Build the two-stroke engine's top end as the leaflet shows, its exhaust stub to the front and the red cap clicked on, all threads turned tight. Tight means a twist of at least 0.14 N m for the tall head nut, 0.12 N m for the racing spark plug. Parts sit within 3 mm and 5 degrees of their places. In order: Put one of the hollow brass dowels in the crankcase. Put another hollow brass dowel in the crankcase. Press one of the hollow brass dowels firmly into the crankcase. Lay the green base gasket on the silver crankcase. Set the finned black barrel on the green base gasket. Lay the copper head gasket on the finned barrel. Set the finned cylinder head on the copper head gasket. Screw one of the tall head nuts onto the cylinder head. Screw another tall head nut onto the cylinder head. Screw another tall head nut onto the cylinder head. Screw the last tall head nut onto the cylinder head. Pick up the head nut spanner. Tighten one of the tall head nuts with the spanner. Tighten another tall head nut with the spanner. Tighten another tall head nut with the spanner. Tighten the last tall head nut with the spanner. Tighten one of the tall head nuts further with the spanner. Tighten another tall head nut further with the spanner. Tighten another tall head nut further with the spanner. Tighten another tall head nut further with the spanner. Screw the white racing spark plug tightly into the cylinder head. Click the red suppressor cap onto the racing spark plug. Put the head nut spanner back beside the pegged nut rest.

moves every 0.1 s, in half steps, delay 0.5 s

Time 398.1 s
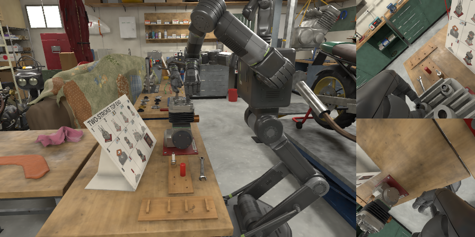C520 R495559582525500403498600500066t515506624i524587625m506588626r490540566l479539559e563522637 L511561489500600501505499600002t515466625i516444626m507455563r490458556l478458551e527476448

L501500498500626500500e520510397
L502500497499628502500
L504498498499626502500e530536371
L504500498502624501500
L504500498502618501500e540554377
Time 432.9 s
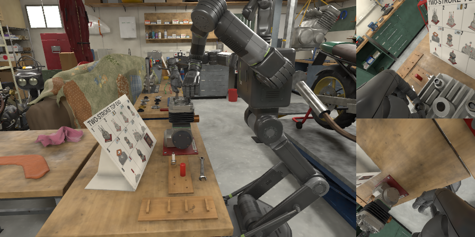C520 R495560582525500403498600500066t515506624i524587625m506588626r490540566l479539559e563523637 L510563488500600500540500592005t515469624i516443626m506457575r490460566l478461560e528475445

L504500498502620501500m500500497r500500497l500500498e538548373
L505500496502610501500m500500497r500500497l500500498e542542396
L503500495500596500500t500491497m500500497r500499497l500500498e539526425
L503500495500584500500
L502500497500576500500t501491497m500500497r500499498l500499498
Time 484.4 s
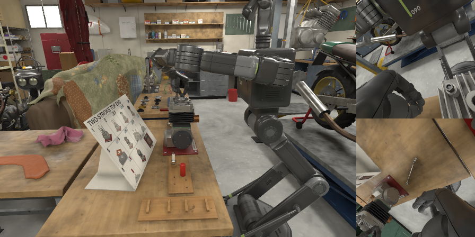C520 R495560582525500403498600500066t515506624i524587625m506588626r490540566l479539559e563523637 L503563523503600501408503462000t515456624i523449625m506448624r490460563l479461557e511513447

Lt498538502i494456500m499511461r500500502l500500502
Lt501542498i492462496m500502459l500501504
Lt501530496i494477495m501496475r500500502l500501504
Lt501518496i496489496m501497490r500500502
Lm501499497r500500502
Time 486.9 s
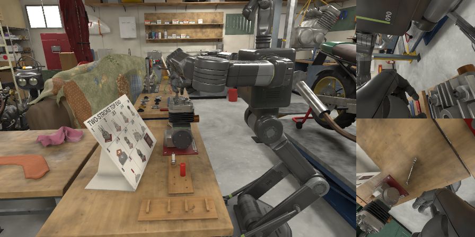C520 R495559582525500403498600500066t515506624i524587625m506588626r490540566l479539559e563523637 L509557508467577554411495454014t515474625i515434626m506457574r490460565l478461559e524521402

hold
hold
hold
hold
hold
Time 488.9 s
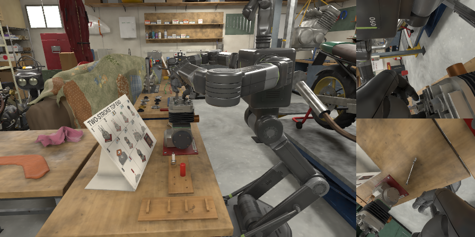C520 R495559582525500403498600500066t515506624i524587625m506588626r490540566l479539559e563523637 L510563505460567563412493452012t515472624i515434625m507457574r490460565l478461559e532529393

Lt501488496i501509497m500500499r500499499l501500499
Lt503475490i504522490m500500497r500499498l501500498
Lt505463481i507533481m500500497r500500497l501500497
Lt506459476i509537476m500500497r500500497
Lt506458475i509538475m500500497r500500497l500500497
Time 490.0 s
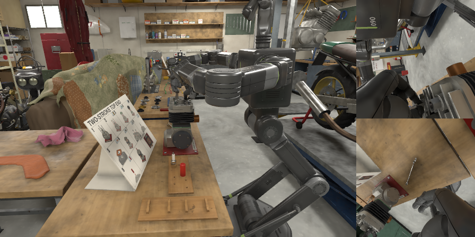C520 R495560582525500403498600500066t515506624i524587625m506588626r490540566l479539559e563523637 L510563505461567563412493452000t516461623i517445623m506457570r490460562l479461556e532529393

Lt501481492i502515493m500499498r499499499l500499499
Li502517493r499499499
Lt502481493i502515494
Lt503481493r500499499
Lt503482493i503514494
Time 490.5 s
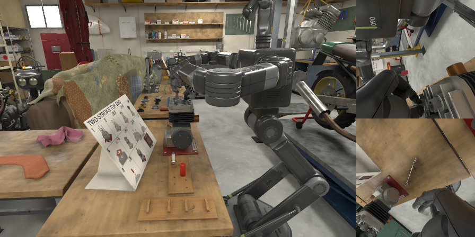C520 R495560582525500403498600500066t515506624i524587625m506588626r490540566l479539559e563523637 L510563505460567563412493452000t516461623i517446623m507456565r490459558l479459552e532529393

Lt501484494i502512495
Lt501487495i502510496
Lt501488496i501509497
L501498498502508501500t501488496i501508497
L499500497500522500500t501488496
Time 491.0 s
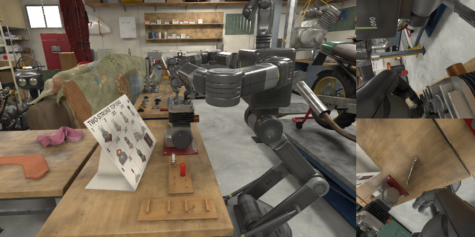C520 R495560582525500403498600500066t515506624i524587625m506588626r490540566l479539559e563523637 L510563505461567563412493452000t515462624i516446624m507455563r490457556l479459551e532529393

L497500498500534500500t501489496i501507497
L497498498500540500500t501490497i501506498e475512529
L497498498500532500500t501491497
Lt501489496i502508497
hold
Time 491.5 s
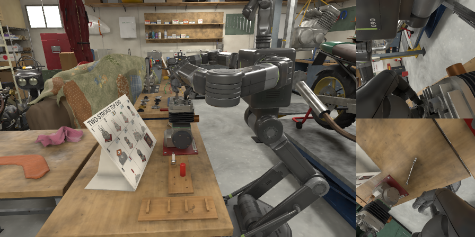C520 R495559582525500403498600500066t515506624i524587625m506588626r490540566l479539559e563523637 L510563505462567564411493455000t515462624i516445624m507455563r490457556l479458551e532529393

Li500506498
Lt500489496i500507497
Lt500488496i501509497
L503498502502502501500
L501498503502516501500
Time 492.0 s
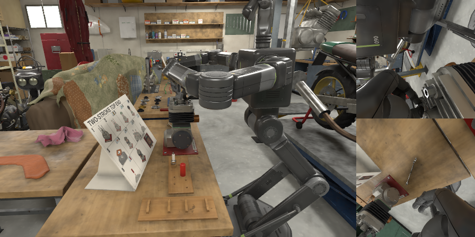C520 R495559582525500403498600500066t515506624i524587625m506588626r490540566l479539559e563523637 L510563504478567571403493476000t516461623i517446624m507455563r490457556l479458551e528532398

L498498503502530501500t500489496i501507497
L495498504500538500500t500491497i501504498
L497498505500536500500t499494498i500502499e472500541
L499498504500524500500m500500501r500500501
Lt499491497i501507497
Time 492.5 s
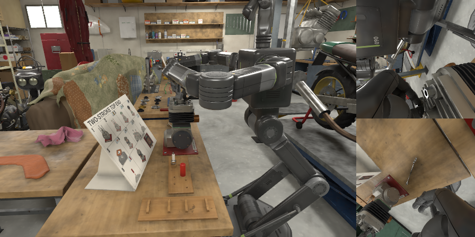C520 R495559582525500403498600500066t515506624i524587625m506588626r490540566l479539559e563523637 L510563504479567571403493478000t516462624i517447624m507455563r490457556l479458551e528532398

Lt499487496i502512496
Lt499485495i502513495m500500499
Lt499483494i503515494
Lt499492497i501507497
Lt500501500i500499500m500500501
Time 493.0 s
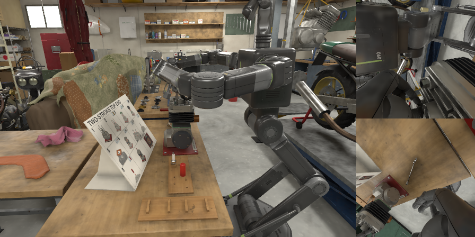C520 R495559582525500403498600500066t515506624i524587625m506588626r490540566l479539559e563522637 L509563504497567575400494502000t517463624i516444625m507455564r490457556l479458551e523533405

Lt500501500i499498500
Lt500501500i500498500
Lt499501500i499498500
Lt499502499i500497500
Lt498507499i499491500m500502503r500502503l500501503
L502498501t497508500i499490501m500502504r500501503
Lt497506500i499494501m500502505r500502506l501503504
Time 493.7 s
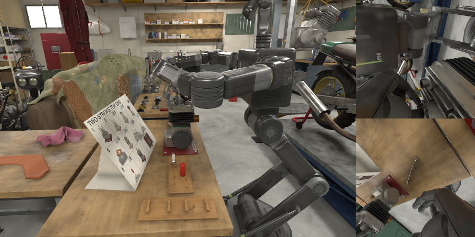C520 R495559582525500403498600500066t515506624i524587625m506588626r490540566l479539559e563522637 L510563504498567575400493503001t518465624i516443624m507455564r490457557l479458551e523533405

Lt499502501i500499501m500499506r500501505l500501505
Lt500499500r500501505
Lt500499500m499499504r500500502l500500503
Lr500500502
hold
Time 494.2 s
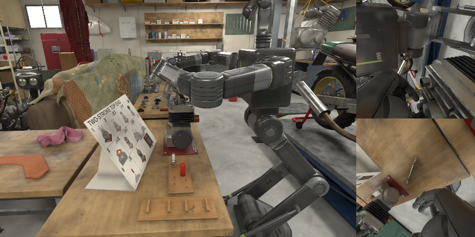C520 R495560582525500403498600500066t515506624i524587625m506588626r490540566l479539559e563522637 L510563505498567575400493503012t516472624i515434625m507457567r490458559l479459554e522533405

Lm500500501
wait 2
L503500499500486500500t500498500i500502500
L503502499500470500500t500493499i500508498m500500499
L506502499499460502500t500499500i500502500m500499500
L507500497500460500500t500500501
L508498498502460501500t500502501m500500501e527486465
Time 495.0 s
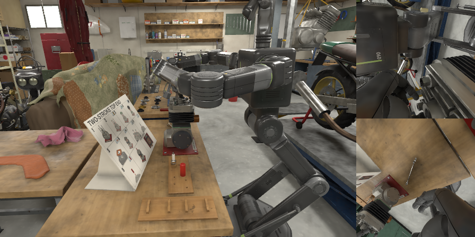C520 R495559582525500403498600500066t515506624i524587625m506588626r490540566l479539559e563522637 L510563505497567575400493502014t515473624i516433626m506457574r490460566l479461559e522533405

L506498499502460501500
L507498500500460500500i499500500
L506498499500464500500
L506498499500476500500
hold
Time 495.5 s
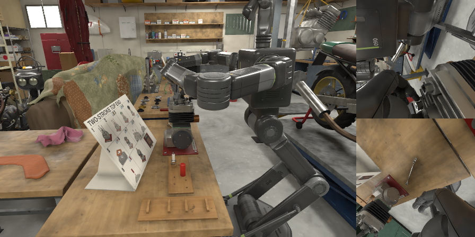C520 R496559582525500403498600500066t515506624i524587625m506588626r490540566l479539559e563522637 L510564505479567571403493478011t515471625i516435626m506456574r490460566l479461559e526533399

hold
Lt500496500i500504500
Lt500494500i500506500
Lt500494500i500506500
Lt502478492i504522491m500500498r500500499l500500499
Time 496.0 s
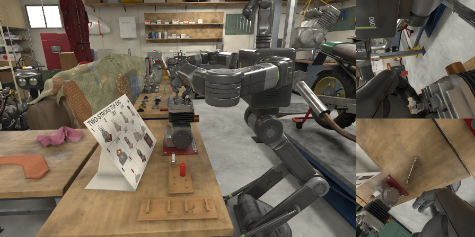C520 R496559582525500403498600500066t515506624i524587625m506588626r490540566l479539559e563523637 L510563505460567563412493452011t515471625i515435626m506456575r490460566l479461559e531529393

Lt500498499i500502499m500500499r500501500l501500500
Lt500496499i500504499
L498504499500500500500t501491497i501510497m500500497r500500498l500499498
Lt502481493i504519492r500500497l500500497
L497502501t502480492i504520491m500500497r500500497l501500497
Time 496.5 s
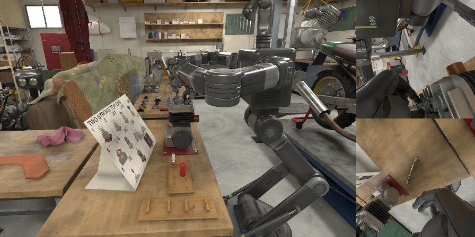C520 R496559582525500403498600500066t515506624i524587625m506588626r490540566l479539559e563523637 L510563505460567563412493452002t515465625i516441626m506457575r490460566l478461559e532529393

Lt501485495i500515494m500500497r500500497l501499498
Lt503490496i498511495m500500497r500500497l501499498
Lt505492498i501508497m500500497r500500497l500500498
Lt505496499i501505498m500500497r500500497l500500498
Lt505498500i500503499m500500497l500500498
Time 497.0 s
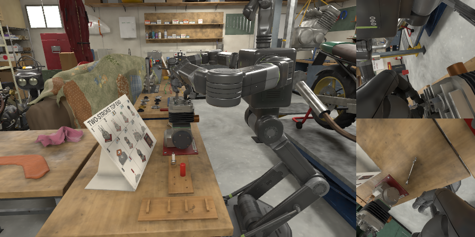C520 R496559582525500403498600500066t515506624i524587625m506588626r490540566l479539559e563523637 L510562505460566563413493452000t515459622i521446625m506456571r490460564l478461557e532529393

Lt505500500i499501500m500500497r500499498l500499498
Lt505501500i499500500m500500499r500498500l500499500
L492506502500508500500t505503501i500501500m500500501l500500501
L491506499500522500500t505504502m500501503r499499502l500500502
L489506498500536500500t505502501i501506498l500501502
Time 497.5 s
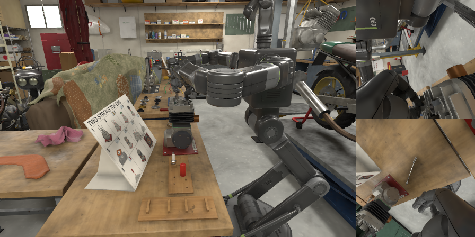C520 R496559582525500403498600500066t515506624i524587625m506588626r490540566l479539559e563523637 L511563504460567563412493452000t510459622i517448624m507456567r490460559l479460554e532529392

L489506498498542499500t505501501i501507497m500500501l500500501e472516534
L489506498498534499500i500504498e476506527
L492506497500520500500t505500501i501505498
L496506499t505497500i501510497m500500498r500500499l501500499
Lt506494498i503514495m500500497r500499498l500499498
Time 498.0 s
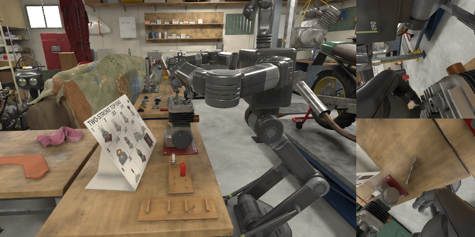C520 R496559582525500403498600500066t515506624i524587625m506588626r490540566l479539559e563523637 L511562505465566566409493460000t510459622i516443625m507456567r490459560l478460554e531530394

Li502514495r500499497
Lt504496499i501509497r500500498l500500499
L497502498t501499500i500503499m500500501r500501501l501501501
L497498498t500501500i500499500l500500501
Li500498500l500500501
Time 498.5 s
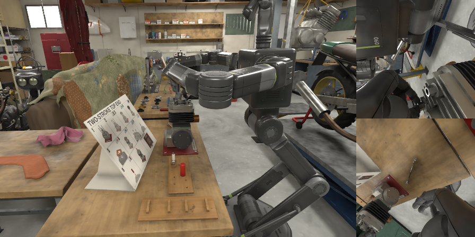C520 R496559582525500403498600500066t515506624i524587625m506588626r490540566l479539559e563523637 L510563505479566572403493478000t511457622i516443625m507456566r490459560l478460554e527532398

Lt500503501i500498500
Lt500504501i500498500
L501496498t501509501i499495499m500500502r500500501l501500501
L501490498t504514502i499493499m500501505r500500502l500500502
L501482498t505516503i499495500m500501505
L501476498t504509502m499500505r500500502l500500502
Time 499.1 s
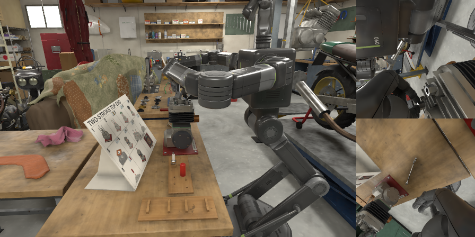C520 R496559582525500403498600500066t515506624i524587625m506588626r490540566l479539559e563523637 L510562505479567572403493478000t510457621i516440626m507456566r490459559l478459554e527532398

L503476499t502502501m499500502r500500502
L504482498m500500502r500500502l500500502
Li500501500m500500502r500500502
Lt500499500r500500502l501500501
Lr500500502
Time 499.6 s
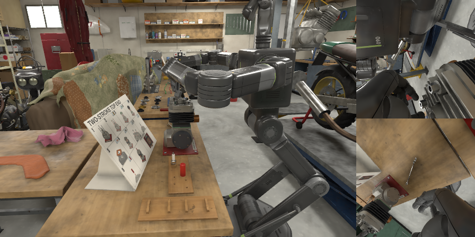C520 R495559582525500403498600500066t515506624i524587625m506588626r490540566l479539559e563523637 L509561505479567572403493478013t514473624i515433625m507457571r490459561l478459556e527531399

Ll501501501
Lr500501501
L501498496501498498500t500499500i500501500r500501501l500501501
L491498484509490501500
L483496471518480502500
L477496460525472505500i500501500
L476494457530470506500e563524439
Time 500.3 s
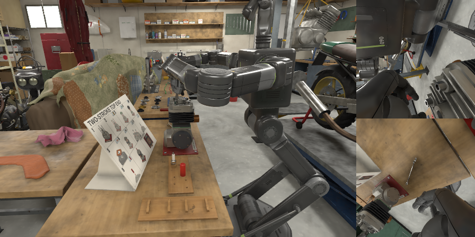C520 R495559582525500403498600500066t515506624i524587625m506588626r490540566l479539559e563523637 L510558505479567572403493478013t515473624i515433625m506457574r490459565l479460559e527530399

L474500456530470509500
L473504458529468510500
L475510459528468509500
L475514459526468511500
L477514463525470513500
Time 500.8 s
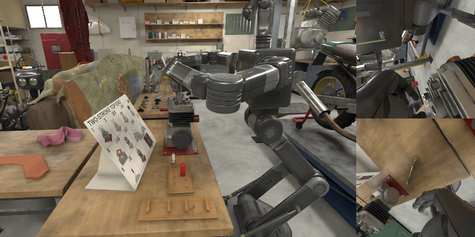C520 R495559582525500403498600500066t515506624i524587625m506588626r490540566l479539559e563523637 L506557500468558575407494465012t515472624i515434625m506457574r490460566l478461559e533533392

L478514468523474513500e552534477
L488508479514484507500e536528486
hold
L499498497502498501500
hold
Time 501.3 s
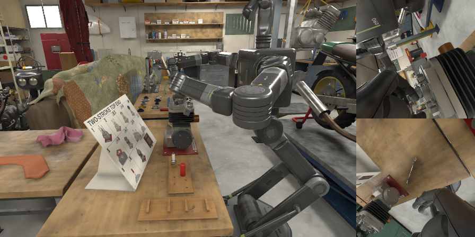C520 R496559582525500403498600500066t515506624i524587625m506588626r490540566l479539559e563523637 L498558490445536575419499441011t515472624i515434626m506457574r490460566l478461559e548540380

hold
hold
L501508498
L501518498
L501524498e502520504
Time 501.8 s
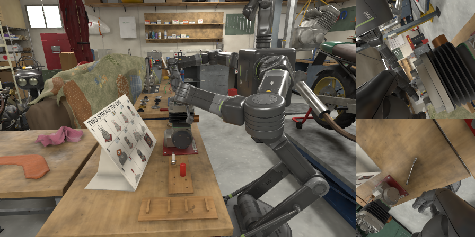C520 R496559582525500403498600500066t515506624i524587625m506588626r490540566l479539559e563522637 L496560487436527572425500433011t515472624i515434626m506457574r490460566l478461559e556544377

L501518498e501518506
L501510498e502514504
L501502498
hold
Lt500497500i500503500
Lt500495500i501505500
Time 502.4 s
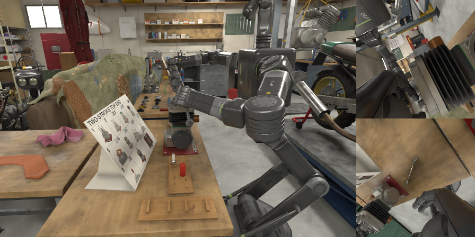C520 R496559582525500403498600500066t515506624i524587625m506588626r490540566l479539559e563523637 L496563487436527572425500433011t515472624i515434626m506457574r490460566l478461559e556546378

Lt500495500i501506500
Lt499495500i500506500
Lt500495500i500506500
Lt500495500i501506500
Lt500495500i501507500
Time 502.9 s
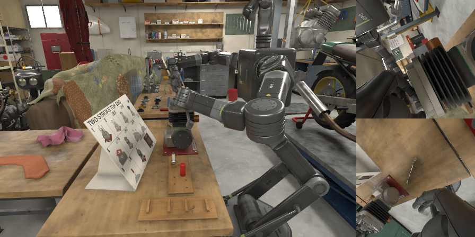C520 R496559582525500403498600500066t515506624i524587625m506588626r490540566l479539559e563522637 L496564487436527572425500433009t515470624i515436626m506457574r490460566l478461559e556548378

Lt500495500i500503500
Lt500494500i500502499
Lt501491497i502513496m500500499
Lt502478491i505527490m500500497r500500497l501500498
Lt504467483i507537481
